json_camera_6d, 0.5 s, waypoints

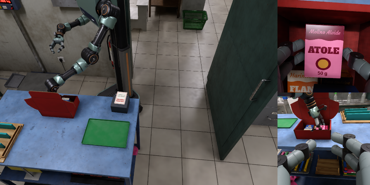R -661 -332 1620, 0 88 -47, -100 1 2, 24, tips 0 -21 146, 12 20 147, -12 20 147. L -640 88 1505, -30 59 75, 10 -76 64, 60, tips 0 39 145, 12 -38 147, -12 -38 147. Base. Camera 1248, -2 -64 -77
{"right": {"position": [-0.661, -0.332, 1.620], "rotation": [-0.020, -0.467, -0.884, -1.000, 0.010, 0.017], "gripper": 0.024, "thumb": [0.000, -0.021, 0.146], "index": [0.012, 0.020, 0.147], "middle": [-0.012, 0.020, 0.147]}, "left": {"position": [-0.640, 0.088, 1.505], "rotation": [-0.948, -0.268, -0.173, 0.099, -0.764, 0.638], "gripper": 0.060, "thumb": [0.000, 0.039, 0.145], "index": [0.012, -0.038, 0.147], "middle": [-0.012, -0.038, 0.147]}, "base": [0.000, 0.000, 0.000]}

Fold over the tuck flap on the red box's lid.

{"right": {"position": [-0.661, -0.332, 1.620], "rotation": [-0.019, -0.466, -0.884, -1.000, 0.010, 0.017], "gripper": 0.024, "thumb": [0.000, -0.021, 0.146], "index": [0.012, 0.021, 0.147], "middle": [-0.012, 0.021, 0.147]}, "left": {"position": [-0.640, 0.066, 1.482], "rotation": [-0.948, -0.267, -0.172, 0.099, -0.764, 0.638], "gripper": 0.064, "thumb": [0.000, 0.041, 0.145], "index": [0.012, -0.040, 0.147], "middle": [-0.012, -0.041, 0.147]}, "base": [0.000, 0.000, 0.000]}
